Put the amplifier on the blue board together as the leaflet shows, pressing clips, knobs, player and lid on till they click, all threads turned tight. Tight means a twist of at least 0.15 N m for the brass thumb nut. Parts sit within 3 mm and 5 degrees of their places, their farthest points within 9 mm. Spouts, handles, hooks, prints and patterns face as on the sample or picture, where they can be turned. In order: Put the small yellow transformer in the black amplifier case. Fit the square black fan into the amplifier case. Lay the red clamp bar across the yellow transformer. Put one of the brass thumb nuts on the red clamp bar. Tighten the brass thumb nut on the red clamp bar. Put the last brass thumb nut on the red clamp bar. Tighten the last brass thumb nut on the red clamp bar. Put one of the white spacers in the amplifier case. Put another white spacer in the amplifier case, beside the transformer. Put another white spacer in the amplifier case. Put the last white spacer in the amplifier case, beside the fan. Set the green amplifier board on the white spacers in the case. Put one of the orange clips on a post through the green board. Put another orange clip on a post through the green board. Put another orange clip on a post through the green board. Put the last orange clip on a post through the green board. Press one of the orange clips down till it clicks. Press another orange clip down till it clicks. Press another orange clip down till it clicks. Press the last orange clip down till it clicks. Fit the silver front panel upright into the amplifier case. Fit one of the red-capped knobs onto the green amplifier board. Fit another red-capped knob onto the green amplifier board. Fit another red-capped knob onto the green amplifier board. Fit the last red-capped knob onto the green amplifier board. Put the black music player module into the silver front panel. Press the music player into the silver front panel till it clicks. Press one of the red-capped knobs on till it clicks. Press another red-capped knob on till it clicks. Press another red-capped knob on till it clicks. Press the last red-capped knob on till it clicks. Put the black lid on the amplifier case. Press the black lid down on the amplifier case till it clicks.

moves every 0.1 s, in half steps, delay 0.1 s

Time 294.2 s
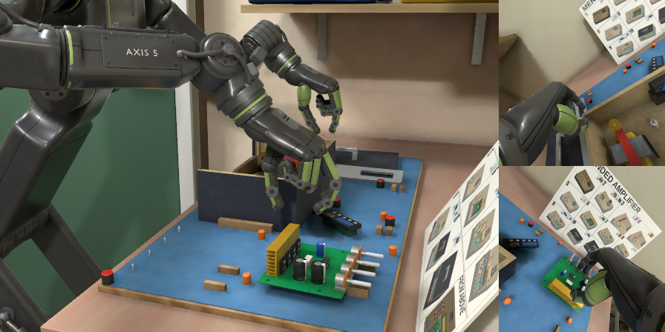C516 R515563430503600499597497478041t516518624i523575625m506573624r490541561l478540556e420506406 L538557527517598494407518533008t515469624i516436625m506456574r490460566l479461560e485542608

Ri500496500m500497501
Rt500504500i500496500m500496500
Rt500504500i500496500m500495500
R497496504t500504500i500496500m500495500
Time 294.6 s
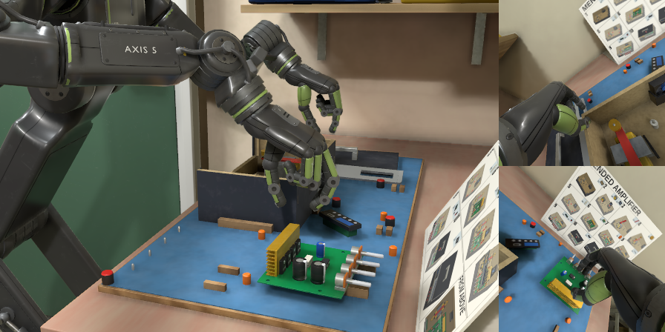C516 R515563430503600499597497478032t515522624i523570625m506568625r490541566l478539560e420506406 L538558527517598494407518533008t515469624i516436625m506456574r490460566l479461560e485542608

Rt500504500i500496500m500495500
Rt499504500i500496500m500495500
Rt499505500i500496500m500495500
Rt500505500i500496500m500495500
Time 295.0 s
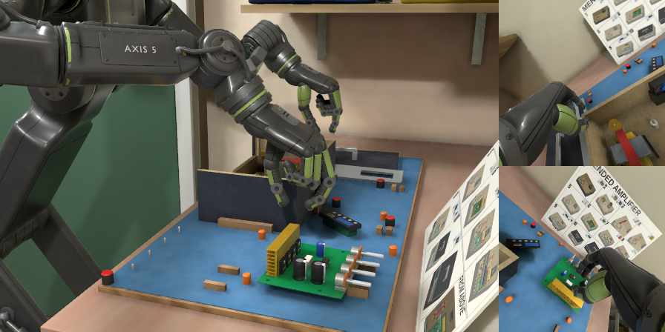C516 R515563430503600499597497478021t515527624i523565625m506562625r490541566l478539560e420506406 L538557527517598494407518533008t515469624i516436625m506456574r490460566l479461560e485542608

Rt500505500i500496500m500495500
Rt500505500i500496500m500495500
Rt500505500i500496500m500495500
Rt500505500i500496500m500495500
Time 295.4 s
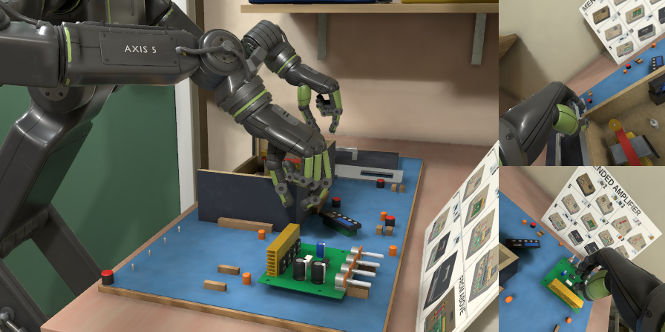C516 R515563430503600499597497478009t515533624i523560625m506556625r490541566l478539560e420506406 L538557527517598494407518533008t515469624i516436625m506456574r490460566l479461560e485542608

Rt500505500i500496500m500495500
Rt500505500i500495500
Rt500496500i500503500m500508500
R500486502t500483500i500517500m500522500
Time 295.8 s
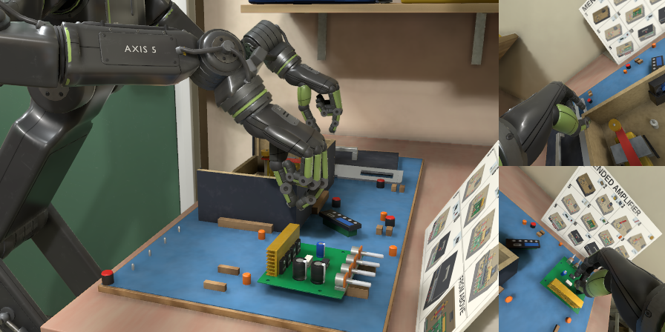C516 R515563430503600499597497478002t515537625i523556625m506553625r490541566l478539560e420506406 L538558527517598494407518533008t515469624i516436625m506456574r490460566l479461560e485542608

R500478500500502500500t500471500i500525500m500527500
R501490496501510504500t500466500i500533500m500534500
R503512494501516506500i500525500m500525500
R507528491503520508500t500487499
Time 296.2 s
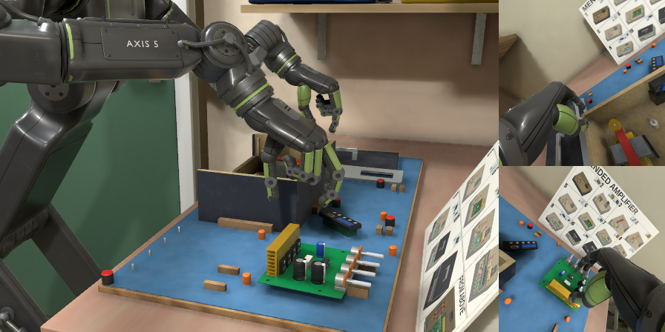C516 R515562429500600499596499471075t515502625i524592626m506592626r490541566l478539560e421507406 L538557527517598494407518533008t515469624i516436625m506456574r490460566l479461560e485542608

R507536491503524510500
R505538493501518506500
R502534498500508502500
R498522502
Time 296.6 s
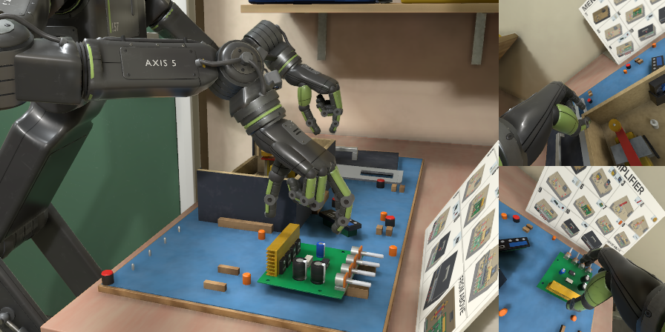C516 R517570427495600501591505460084t515497624i523596626m506596626r490541566l478539560e425512408 L538558527517598494407518533008t515469624i516436625m506456574r490460566l479461560e485542608

hold
R498498502500500500500
R500496502
hold
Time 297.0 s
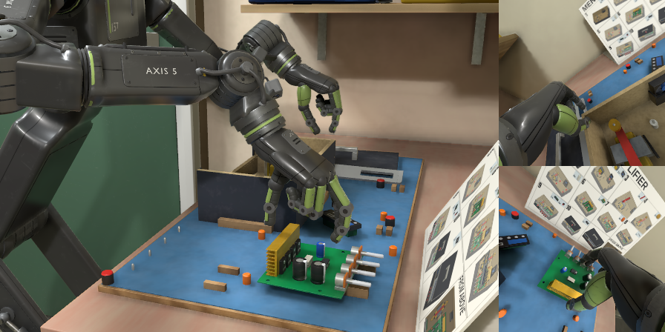C516 R516571428495600501591505460084t515497624i523596626m506596626r490541566l478539560e425513409 L538557527517598494407518533008t515469624i516436625m506456574r490460566l479461560e485542608

hold
hold
R498504502
R498512502
R497526504
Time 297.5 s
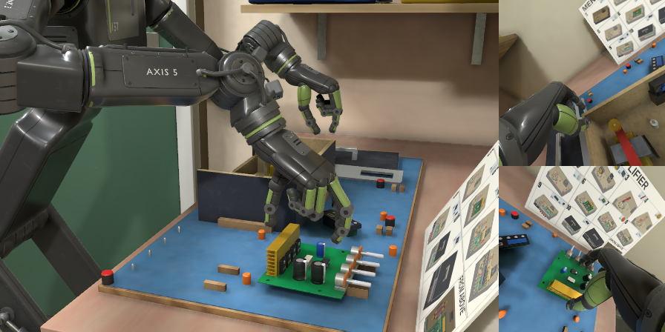C516 R516573428495600501591505460084t515497624i523596626m506596626r490541566l478539560e425513409 L538557527517598494407518533008t515469624i516436625m506456574r490460566l479461560e485542608

R500534502
R500538502
R500534502
R498526502
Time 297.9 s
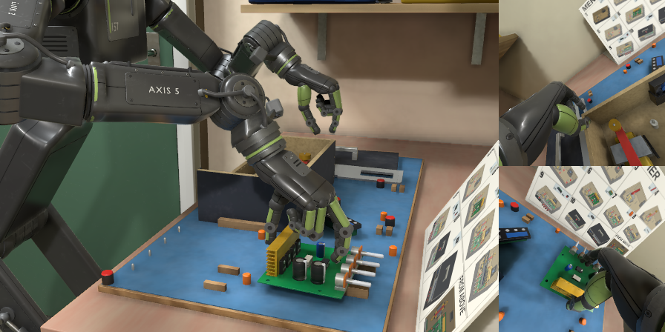C516 R517581428495600501591505460084t515497624i523596626m506596626r490541566l478539560e426517410 L538558527517598494407518533008t515469624i516436625m506456574r490460566l479461560e485542608

R498516502
R498508502
hold
hold
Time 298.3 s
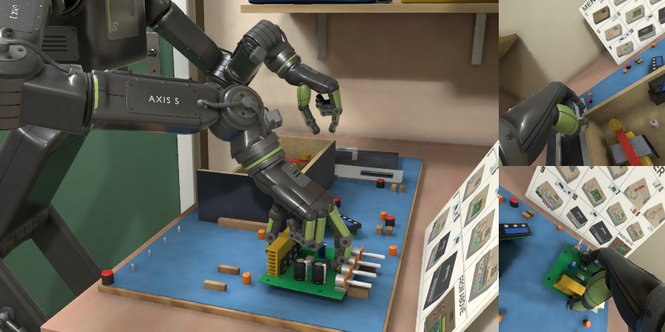C516 R517583428496600501592504460084t515497624i523596626m506597625r490541566l478539560e426518410 L537557527517598494407518533008t515469624i516436625m506456574r490460566l479461560e485542608

Rt500506500i500496500m500495500
hold
Rt500505500i500496500m500495500
Rt500505500i500496500m500494501
Rt500501500i500496500m500494501
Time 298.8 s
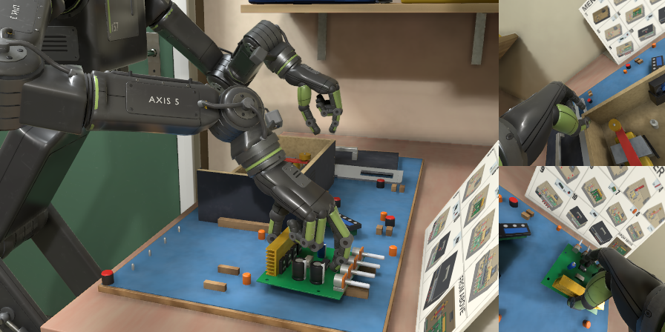C516 R517583427496600500592503460075t515503624i523592626m506593625r490541566l478539560e426518410 L538557527517598494407518533008t515469624i516436625m506456574r490460566l479461560e485542608

Ri500496500
Ri500496500m500500501
Ri500496500m500501500
Rt500506500i500499500m500498500
Rt500517500i500494500m500492500r500500498l501500498
Rt501527499i499488500m500486499r500500497
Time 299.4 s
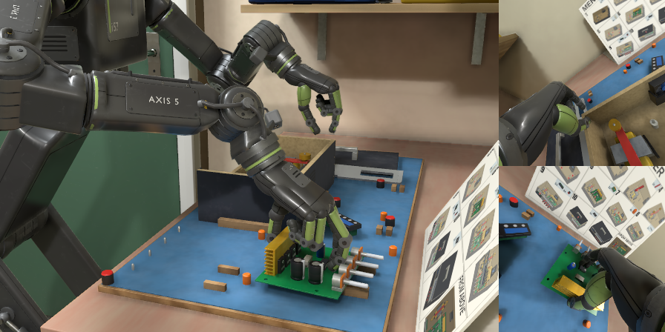C516 R517583428496600500592503460071t516503624i523588625m506591625r490541566l478539559e426518410 L538557527517598494407518533008t515469624i516436625m506456574r490460566l479461560e485542608

Rt501530498i499485500m500486499r500500497l501501497
Rt501530497i499482499m500486499r500500497
Rr500500497l501500498
Rt502529496m499486498r500500497l500500498
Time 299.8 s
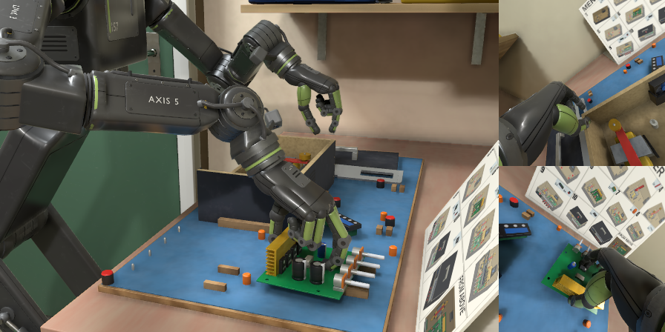C516 R517583428496600501592504460067t515506625i524588626m507588625r490541562l479540556e426518410 L538557527517598494407518533008t515469624i516436625m506456574r490460566l479461560e485542608

Rr500500497l500500498
hold
Rr500501497l500501498
R496498501
R496492501
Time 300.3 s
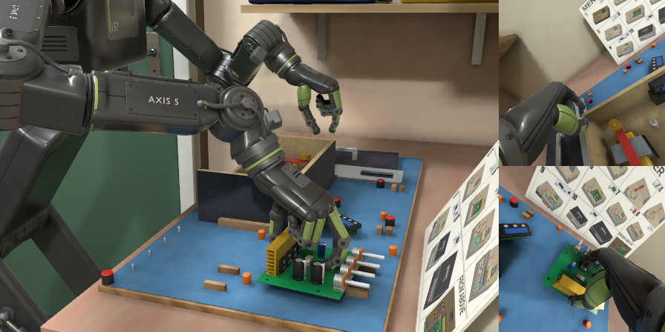C516 R517583428497600501592503460067t515506624i524588625m506587625r490541558l479541553e426518410 L538557527517598494407518533008t515469624i516436625m506456574r490460566l479461560e485542608

R498482502r499501499l500501498
R497472504
R499470504
R500476502r500501499
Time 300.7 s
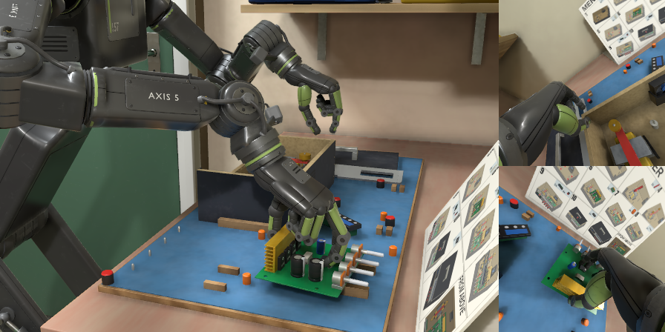C516 R516580428495600501591505460067t515506624i524588626m506587625r490542557l478542551e425516410 L538558527517598494407518533008t515469624i516436625m506456574r490460566l479461560e485542608

R498484502
R498492502
hold
hold
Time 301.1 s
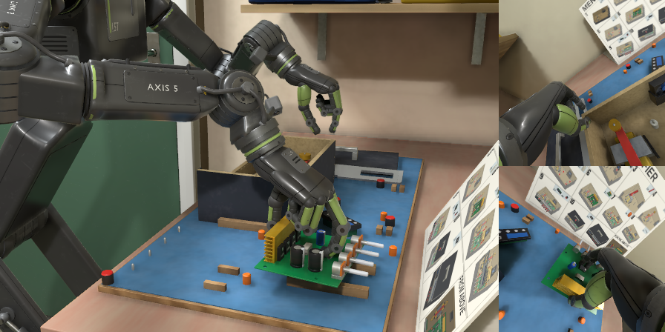C516 R516578428495600501591505460067t515506624i524588626m506587625r490543556l478542551e425516410 L538558527517598494407518533008t515469624i516436625m506456574r490460566l479461560e485542608

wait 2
R500480502
R500464502
R497444504498496500500
R497432508500492500500
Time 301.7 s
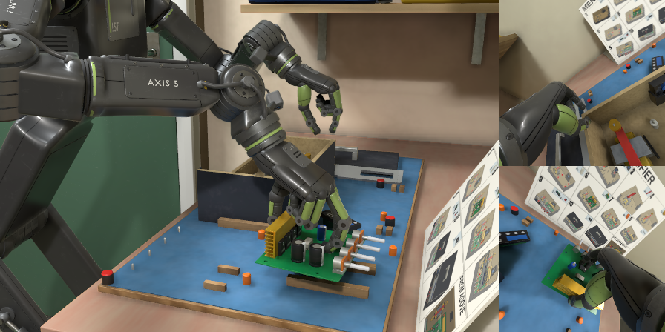C516 R516574428495600501592505460067t515506624i524588626m506587625r490543556l478542551e425513409 L538558527517598494407518533008t515469624i516436625m506456574r490460566l479461560e485542608

R497432510500484500500
R496442516500476500500
R495456520500468500500
R495466523500462500500
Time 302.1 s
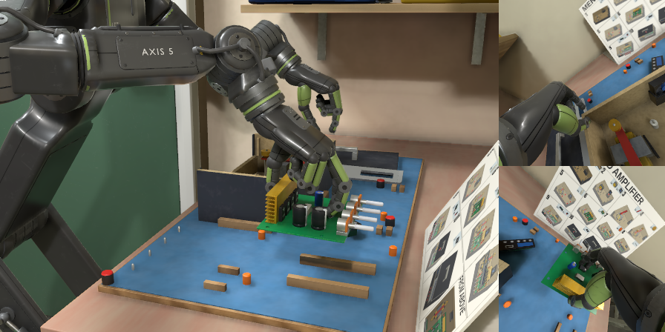C516 R516561430495600501596505473067t515506624i524588626m506587625r490543556l478542551e424508407 L538557527517598494407518533008t515469624i516436625m506456574r490460566l479461560e485542608

R495474523500460500500
R494476525500460498500
R494482525500462498500e497484495
R494484527500462500500
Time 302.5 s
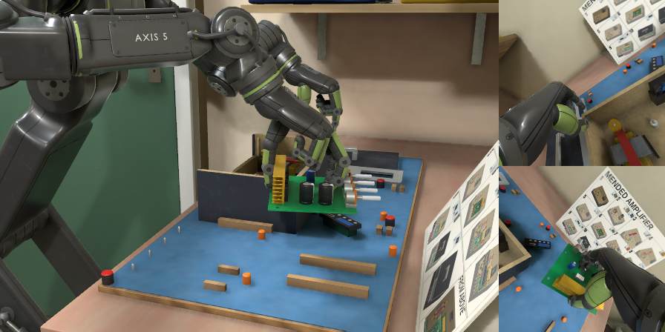C516 R515557435495600500600505503067t515506624i524588626m506587625r490543556l478542551e422505406 L538558527517598494407518533008t515469624i516436625m506456574r490460566l479461560e485542608

R494486527500462500500
R494488529500460500500
R494490529500460500500
R494490529500462500500
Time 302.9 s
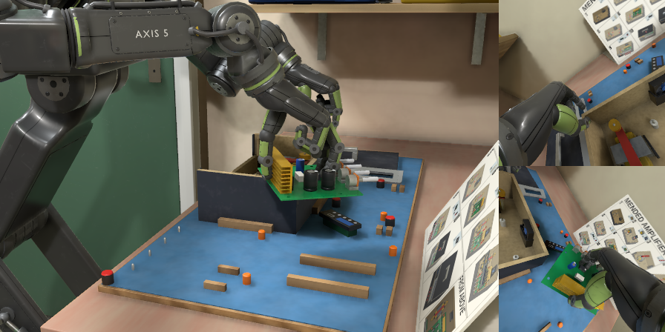C516 R514555440495600499595505531067t515506624i524588626m506587625r490543556l478542551e424505406 L538558527517598494407518533008t515469624i516436625m506456574r490460566l479461560e485542608

R494492531500462500500
R494492531500462500500
R494492531500460500500
R492494531500460500500
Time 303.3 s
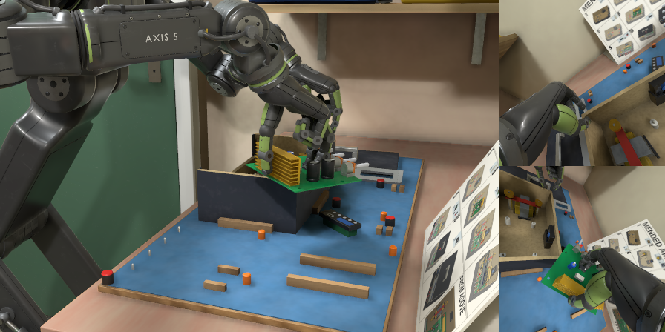C516 R513554446496600498582505557067t515506624i524588626m506587625r490543556l478542551e427506407 L538558527517598494407518533008t515469624i516436625m506456574r490460566l479461560e485542608

R491494533500462498500
R493494533500462498500
R493494535500460500500
R493496533498462500500
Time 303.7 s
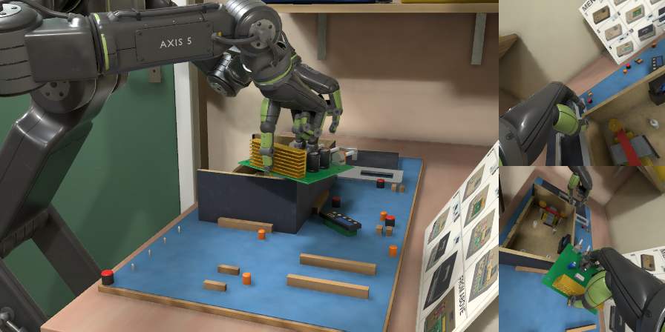C516 R512553453497600497562504579067t515506624i524588626m506587625r490543556l478542551e432509409 L538557527517598494407518533008t515469624i516436625m506456574r490460566l479461560e485542608

R491496533498462500500
R491496533500460500500
R493496533500462500500
R493496533500462500500
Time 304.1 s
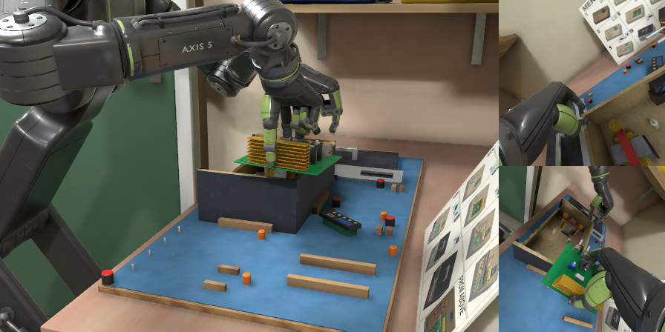C516 R511553460498600496536504593067t515506624i524588626m506587625r490543556l478542551e438512412 L538558527517598494407518533008t515469624i516436625m506456574r490460566l479461560e485542608

R491496535500460500500
R491496533500462500500
R493496533500462500500
R493498533500462500500i498482499m501487499
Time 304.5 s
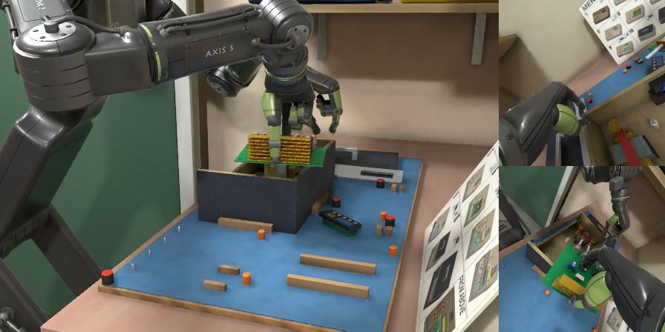C516 R509554467499600496508504600067t515506624i524588626m506587625r490543556l478542551e445514416 L538558527517598494407518533008t515469624i516436625m506456574r490460566l479461560e485542608

R493498533500462500500
R492496531500462500500e537500521
R492498531500460500500e537502523
R492498531500460500500e537502525
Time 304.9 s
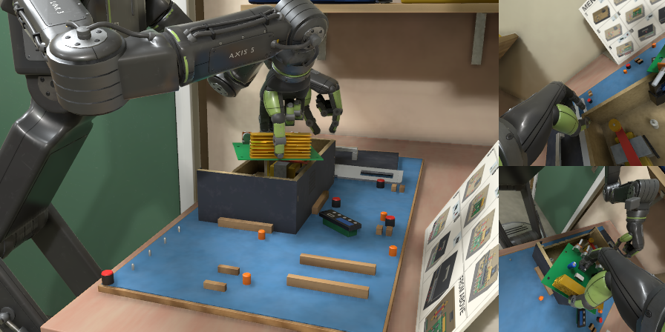C516 R508554473500600496479504598067t515506624i523588626m507588626r490543556l478542551e453515420 L538557527517598494407518533008t515469624i516436625m506456574r490460566l479461560e485542608

R494500531500462500500
R494500531500462500500
R494502529500462500500
R492502529500462500500
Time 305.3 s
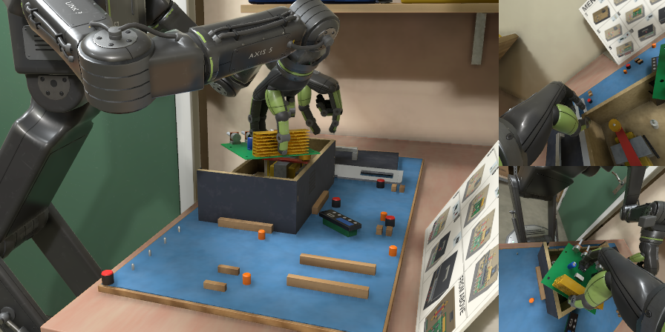C516 R507555480501600497452503587067t515506624i523588626m507588626r490543556l478542551e460516426 L538558527517598494407518533008t515469624i516436625m506456574r490460566l479461560e485542608

R492504527498462500500
R494506525498462500500
R494508525500460500500e529496526
R494510525500460500500e531478521
